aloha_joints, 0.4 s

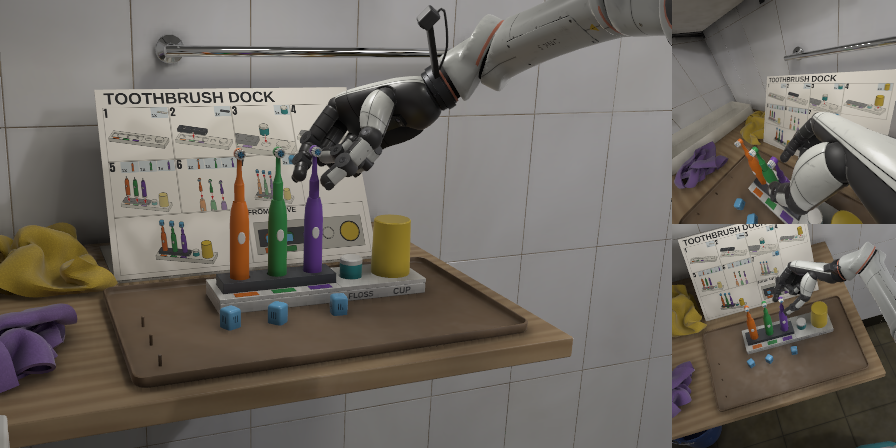R joints 18 12 93 38 74 -48, 669 49 978, -7 73 -68, 100 6 -4, 23, tips 22 36 177, 22 98 178, 9 62 99, -14 58 90, -31 57 81. Torso joints 288. Camera -197 671 1190, 77 -58 -26, -60 -80 3
[0.314, 0.214, 1.616, 0.659, 1.289, -0.835, 0.17, 0.022, 0.036, 0.177, 0.022, 0.098, 0.178, 0.009, 0.062, 0.099, -0.014, 0.058, 0.090, -0.031, 0.057, 0.081, 0.288]

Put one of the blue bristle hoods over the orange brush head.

[0.314, 0.208, 1.592, 0.640, 1.308, -0.813, 0.17, 0.022, 0.036, 0.177, 0.021, 0.097, 0.178, 0.009, 0.062, 0.104, -0.014, 0.057, 0.094, -0.030, 0.056, 0.083, 0.288]
